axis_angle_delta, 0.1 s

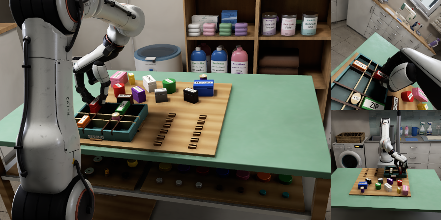R 576 166 74, 0 2 -100, 5 100 2, 14, tips 22 47 177, 34 81 178, 9 83 178, -14 61 79, -31 59 72. Base. Camera -332 -343 559, 84 26 -47, 25 -97 -8

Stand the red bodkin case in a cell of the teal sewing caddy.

position: 0.0 0.0 -1.0; rotation: -0.06 -1.00 -0.02 0.4; gripper: 0.1; thumb: 0.2 1.5 -0.5; index: -0.1 -0.8 -0.2; middle: -0.1 -0.6 -0.3; ring: 0.0 0.0 0.0; little: 0.1 0.0 0.0
base: 0.0 0.0 0.0
